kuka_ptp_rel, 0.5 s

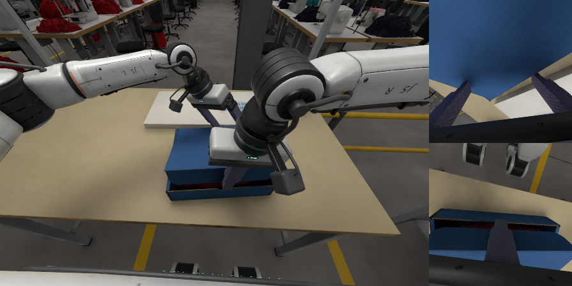R joints 104 27 -92 125 -80 77 -88, 316 -19 919, 3 18 -98, -10 98 17, 0. L joints 90 24 -88 83 -77 64 -157, 527 -30 904, 6 -50 -86, 57 73 -38, 119. Torso joints 291. Base. Head 3 49. Camera 148 4 1257, 66 3 -75, 5 -100 0

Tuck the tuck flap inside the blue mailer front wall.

R: PTP_REL {A1 -0.25, A2 0.03, A3 -0.20, A4 0.10, A5 -0.37, A6 -0.16, A7 0.05}
L: PTP_REL {A1 -0.09, A2 -0.23, A3 -0.03, A4 -0.31, A5 -0.03, A6 -0.04, A7 -0.10}
